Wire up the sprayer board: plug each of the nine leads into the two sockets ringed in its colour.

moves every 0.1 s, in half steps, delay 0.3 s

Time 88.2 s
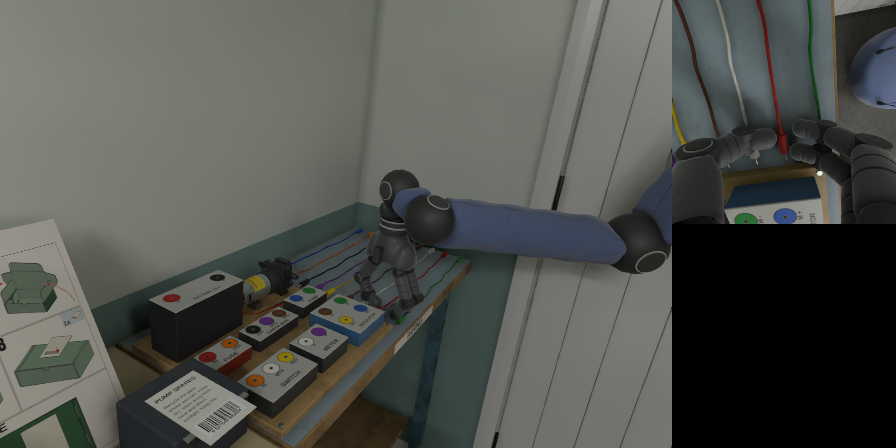C519 R535615465500600500570500429016t500480659i515519660m485518659e653564459

hold
Ri500500501m500502501
hold
R503502497
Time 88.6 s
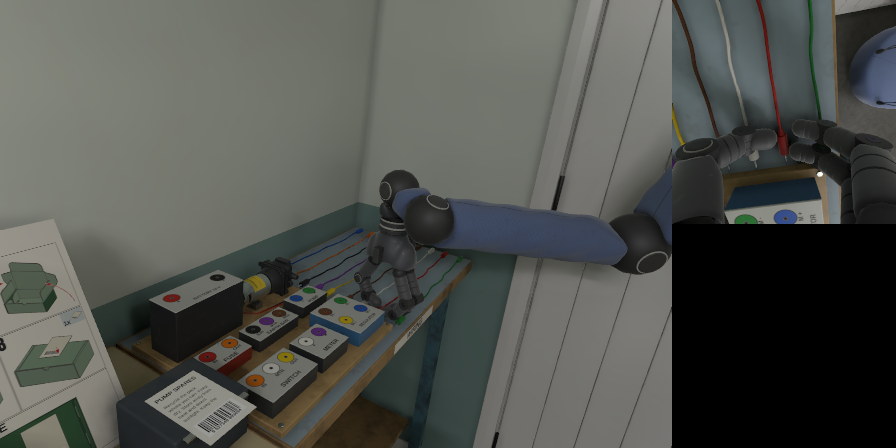C519 R535615466500600499570500429015t500480658i515518660m485517659e653564459

R503498497m500502501
Rm500502501
hold
hold
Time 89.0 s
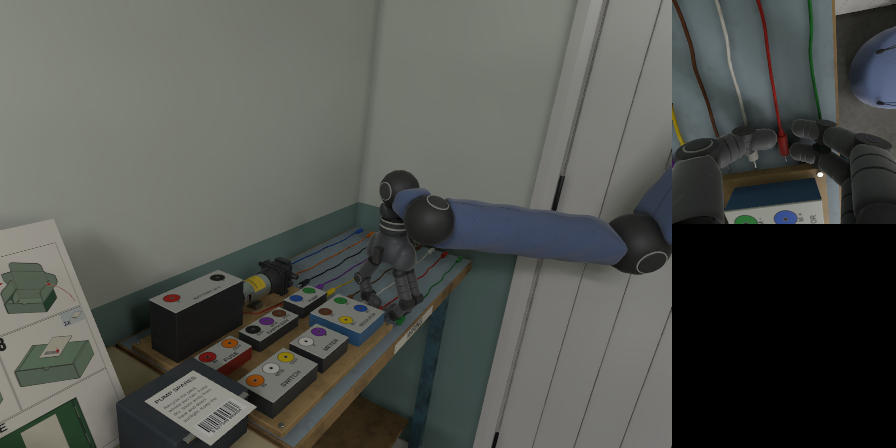C519 R535615466500600500570500429015t500480658i515518660m485518660e653564459

Rt500501500i500499500m500500501
Rt500505500i500495500m500495500
hold
Rt500505500i500495500m500494500
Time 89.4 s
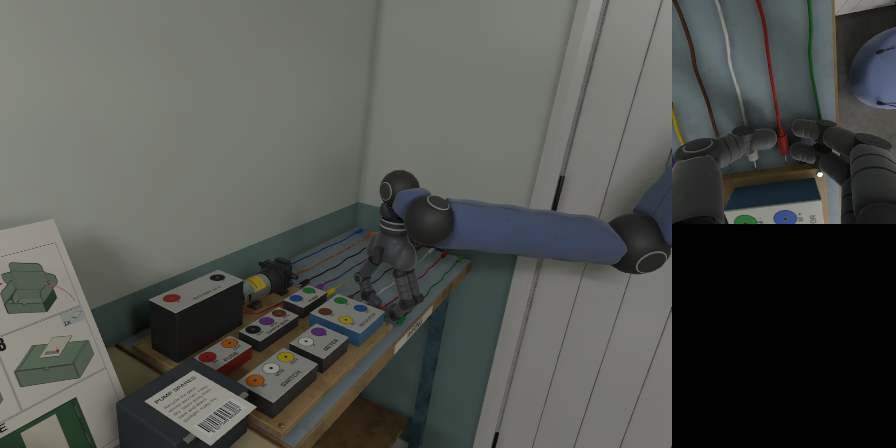C519 R535615466500600500570500429016t500480659i515518660m485519660e653564459

Rt500504500i500495500m500495500
Ri500495500m500495500
Rt500498500i500495500m500500499
Ri500494499
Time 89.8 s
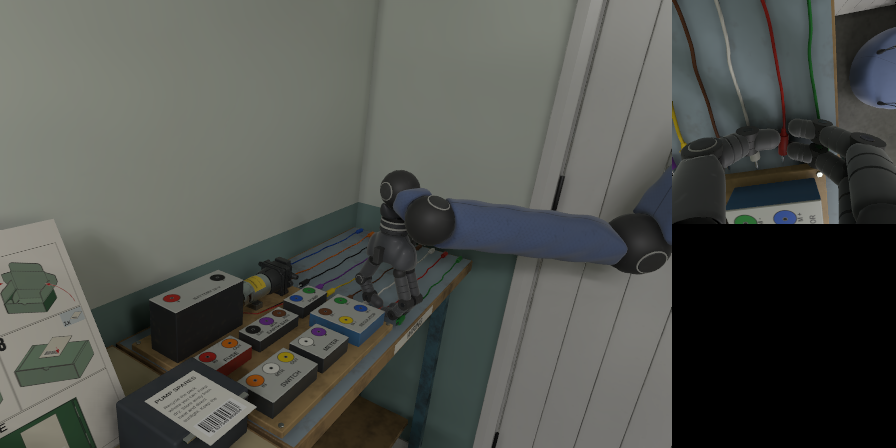C519 R536615466500600500570500429007t500485659i515514660m485514660e653564459

Ri500494499
Ri500494499
Rt500503499i500499499m500498500
R501498497t500505498i500498498m500497499
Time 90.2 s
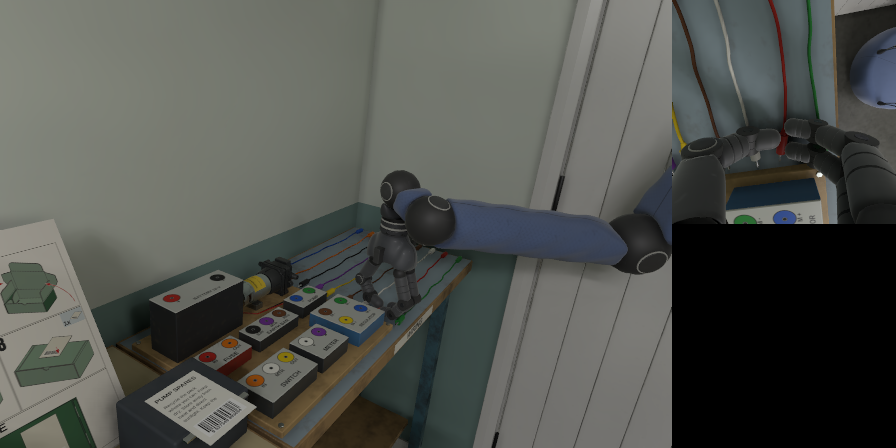C519 R536615465500600500570500429004t500484659i515509661m485512660e653564459

hold
hold
hold
hold
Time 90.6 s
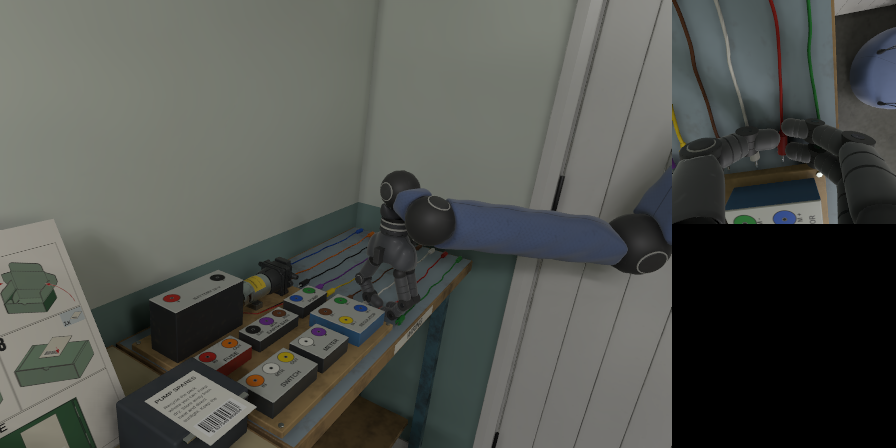C519 R535615465500600500570500429003t500484658i515507660m485512660e653564459

hold
hold
hold
hold
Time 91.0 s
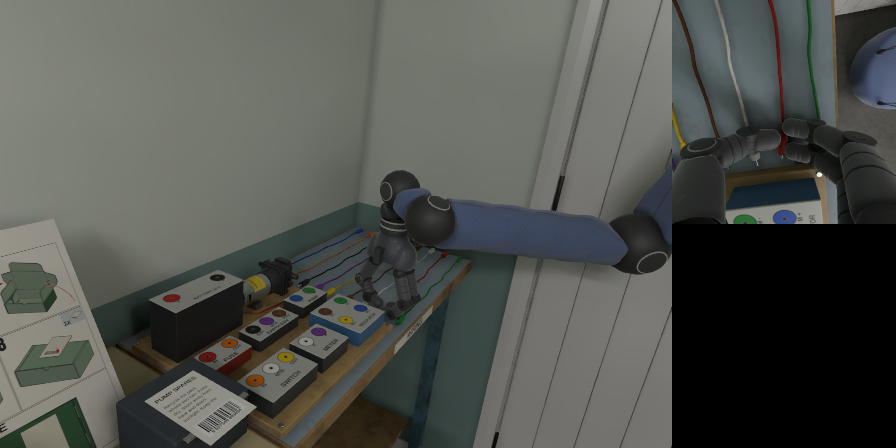C519 R535615465500600500570500429003t500485658i515507661m485512660e653564459

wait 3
R501498497
R501490497
R501480497
R504460499499498503500m500497499
R507438502498494505500t500504498i500496498
R511418506496488512500t500505498m500496499
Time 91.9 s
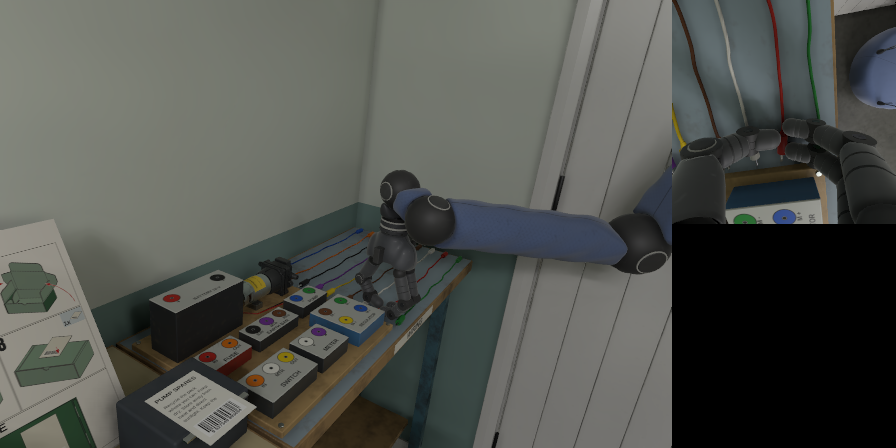C519 R535615465500600500570500429003t500485658i515507661m485512660e653564460

R516404507494482517500i500495497m500496498e529508502
R521396509494476522500t500506497m500495498e536518477
R525394514493474526500t500507497i500494497e536526454
R527392520496474527500t500507496i500494496m500494497e530528439
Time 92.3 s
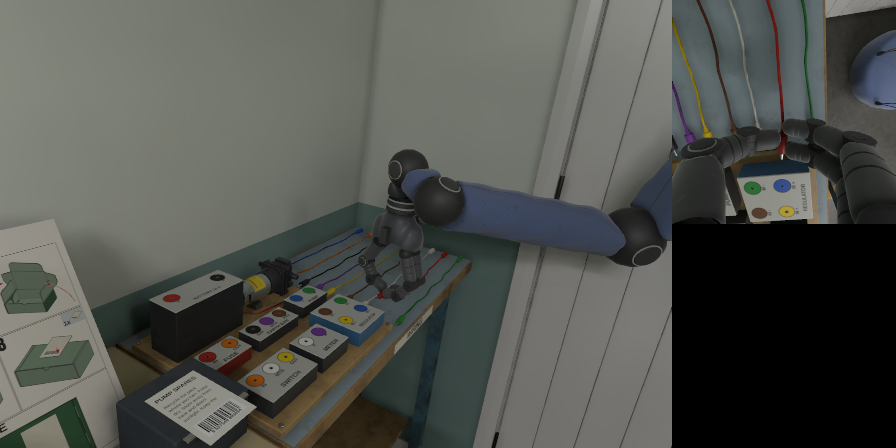C519 R536603466495600498574503432003t500485658i515507661m485512660e656563466

R530394523498476529500t500508496i500493496e520526426
R532394526503478529500m500493497e509522419
R531396529506480528500e492518407
R530404527509484524500e479512407
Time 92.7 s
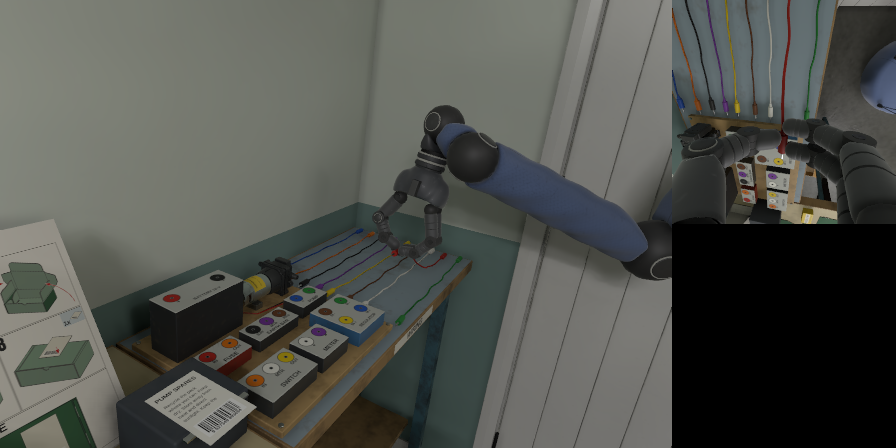C519 R541579469477597491583515447002t500485659i515508661m485512661e664568458

R527412524511486522500e465504404
R526412522514486520500e455496406
R526406522517486521500e446488412
R523406521521486522500e447486430
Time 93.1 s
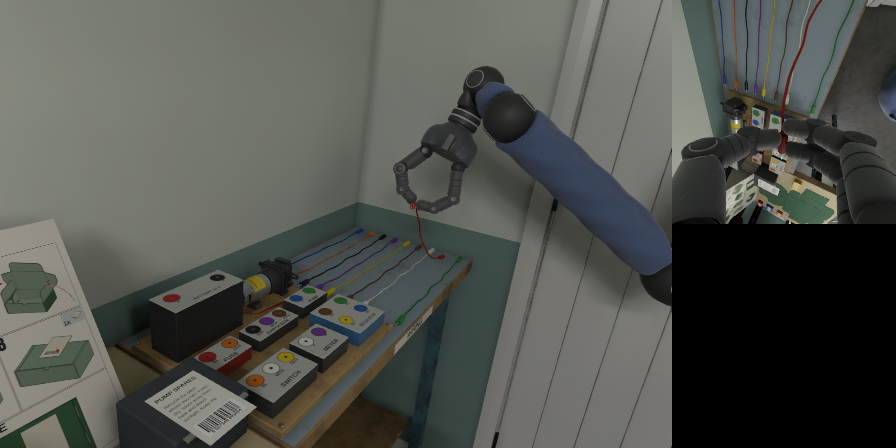C519 R547557476459590489585534461002t500485659i515508661m485512661e664572439

R522416517525486520500e467490464
R520428514528486517500e487496490
R516440509532486515500
R512456504534486515500
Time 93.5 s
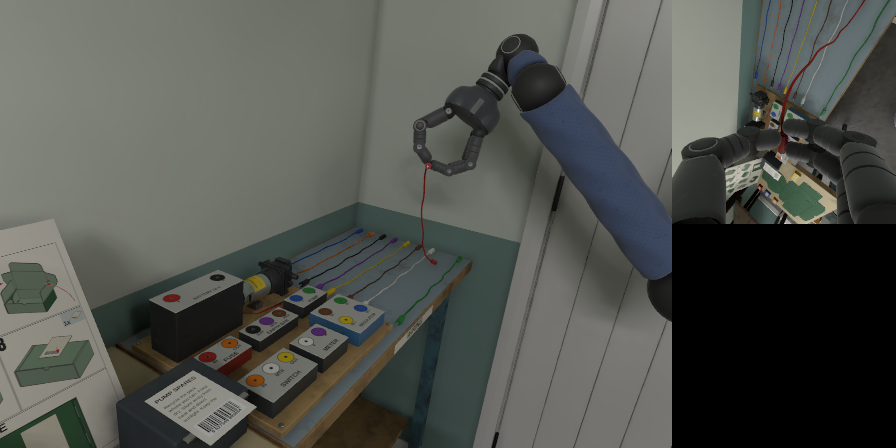C519 R552537481445584494582552475002t500485659i515508661m485512661e653570421

R510470498535486512500
R509478494538484509500
R509482494538484509500
R505486492538484509500
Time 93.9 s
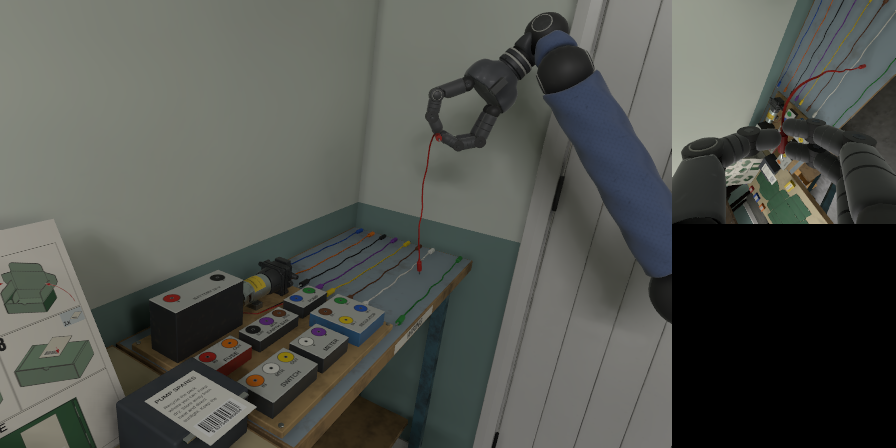C519 R555524485436576506576565498002t500485659i515508661m485512661e654570418

R499484481539482506500
R492480473540480504500
R488474468540480504500
R485466461540478504500
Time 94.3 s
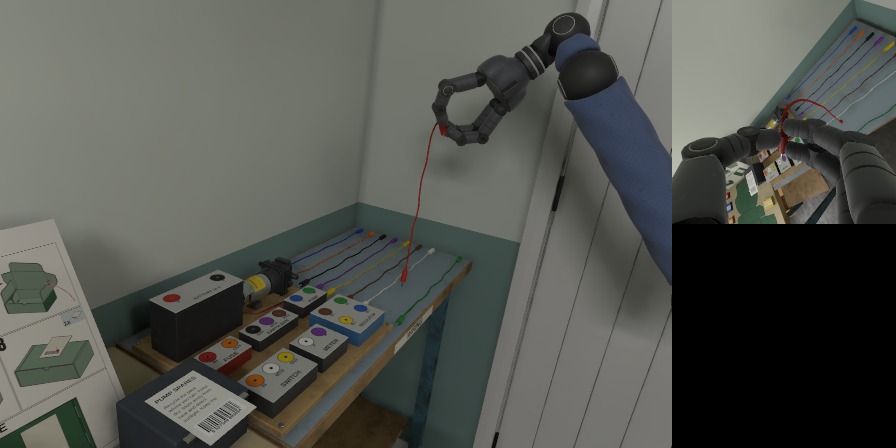C519 R556520484430570517571566523002t500485659i515508661m485512661e663573416

R481456456537476503500
R477456451537474501500
R473464446536472499500
R471478443533472498500
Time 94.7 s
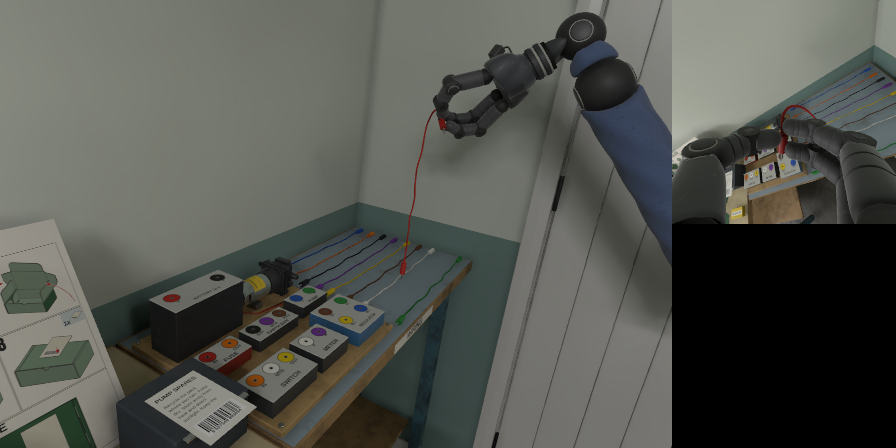C519 R553515478425560527563554556002t500485659i515508661m485512661e677575428

R467490438532470498500
R465498438530470499500
R463500439525472499500
R464498445523474498500
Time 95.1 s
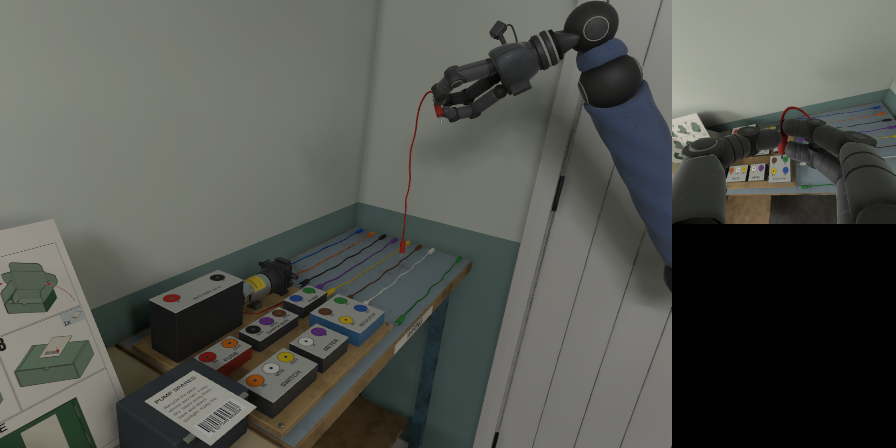C519 R548508469421555528552537577002t500485659i515508661m485512661e681573450

R465498449521476498500
R470500456516478498500
R475498465514482499500
R478502466512484498500
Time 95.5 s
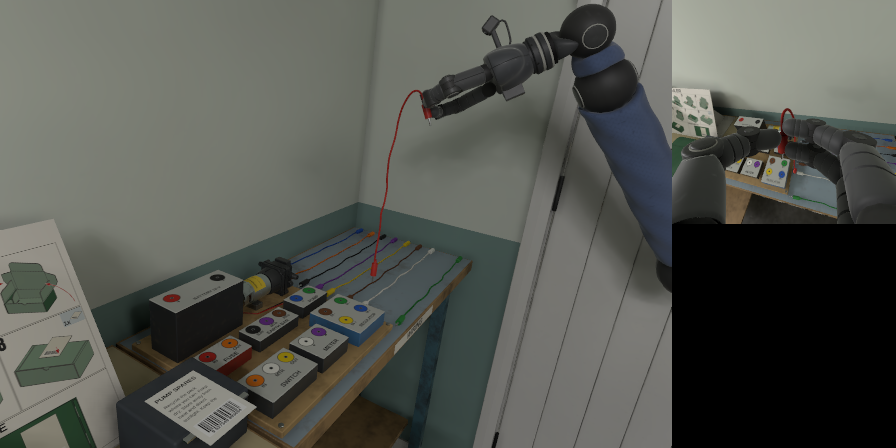C519 R539508456416550521533515593002t500485659i515508661m485512661e678573450

R484510481510488498500t500507496
R488526479504492500500t500508496m500493496
R490538485504496500500t500507496
R488534485502498499500t500506497i500494497m500494497
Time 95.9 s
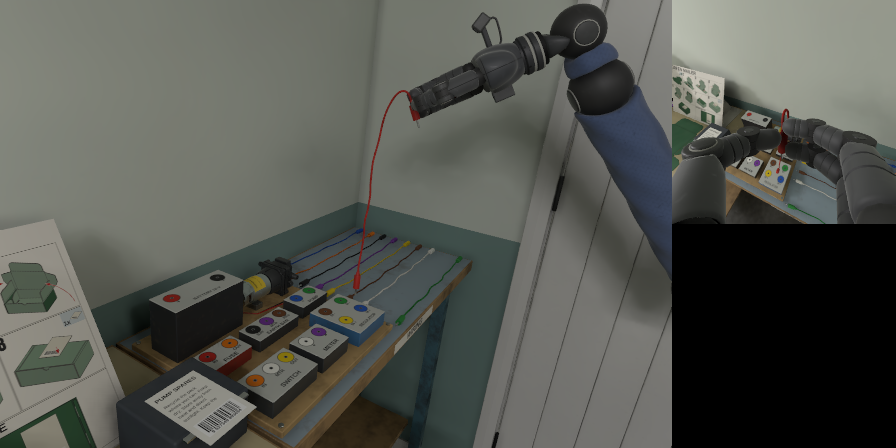C519 R533509449415550515519503598002t500485659i515508661m485512661e671575425

R482518488502498499500
R465504475500496500500
R442502461501494502500
R427504449501494502500
